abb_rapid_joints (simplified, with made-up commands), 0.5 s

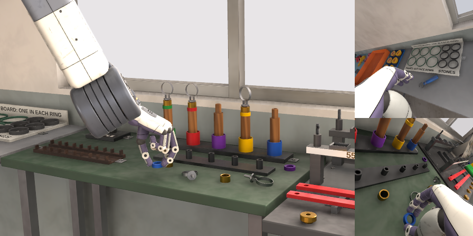R joints -20 23 13 107 -12 -96 96, 293 -506 839, -1 -2 -100, -22 -97 2, 20, tips 15 27 124, 24 61 126, 6 61 126, -10 40 61, -21 41 55. L joints 56 4 -45 93 17 -103 46, 609 -5 1147, 0 0 -100, -100 0 0, 96, tips 15 12 123, 21 -106 124, 4 -106 125, -13 -107 122, -28 -104 102. Torso joints 843. Base. Camera -955 -277 1220, 95 -21 -22, -23 -97 -3
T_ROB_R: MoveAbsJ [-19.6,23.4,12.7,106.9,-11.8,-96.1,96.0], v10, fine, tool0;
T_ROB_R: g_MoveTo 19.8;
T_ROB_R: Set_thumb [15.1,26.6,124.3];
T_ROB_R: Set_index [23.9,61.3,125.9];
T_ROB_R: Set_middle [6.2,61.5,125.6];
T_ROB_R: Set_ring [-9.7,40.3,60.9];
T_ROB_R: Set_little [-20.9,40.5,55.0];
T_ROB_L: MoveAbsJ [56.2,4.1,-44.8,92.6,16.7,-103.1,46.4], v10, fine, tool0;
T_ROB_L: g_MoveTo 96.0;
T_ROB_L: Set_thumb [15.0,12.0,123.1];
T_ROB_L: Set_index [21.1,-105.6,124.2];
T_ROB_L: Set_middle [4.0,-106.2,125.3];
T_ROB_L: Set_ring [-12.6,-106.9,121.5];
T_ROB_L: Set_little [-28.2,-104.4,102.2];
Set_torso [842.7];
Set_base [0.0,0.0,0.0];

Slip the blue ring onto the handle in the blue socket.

T_ROB_R: MoveAbsJ [-21.7,35.4,23.6,102.6,2.2,-87.3,82.1], v300, fine, tool0;
T_ROB_R: g_MoveTo 5.2;
T_ROB_R: Set_thumb [15.6,34.0,122.7];
T_ROB_R: Set_index [23.3,56.4,124.1];
T_ROB_R: Set_middle [6.3,58.4,124.6];
T_ROB_R: Set_ring [-9.7,41.3,58.4];
T_ROB_R: Set_little [-21.1,40.6,52.6];
Set_base [0.0,0.1,0.0];
